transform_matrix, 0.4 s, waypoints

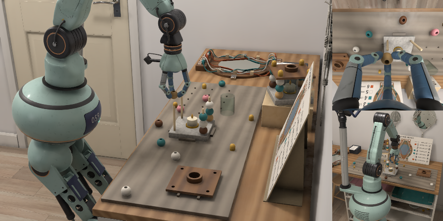R 391 -56 959, 0 0 -100, 51 86 0, 22, tips 0 -20 145, 16 9 145, -16 10 145. Base. Camera 832 -1617 1640, -26 87 -42, 96 27 -3
matrix: -0.861 0.508 -0.004 0.391 0.508 0.861 -0.001 -0.056 0.003 -0.003 -1.000 0.959; gripper: 0.022; thumb: 0.000 -0.020 0.145; index: 0.016 0.009 0.145; middle: -0.016 0.010 0.145
base: 0.000 0.000 0.000

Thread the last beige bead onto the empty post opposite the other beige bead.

matrix: -0.861 0.508 -0.006 0.391 0.508 0.861 0.001 -0.055 0.006 -0.002 -1.000 0.905; gripper: 0.008; thumb: 0.000 -0.010 0.141; index: 0.004 0.000 0.138; middle: -0.005 0.001 0.139
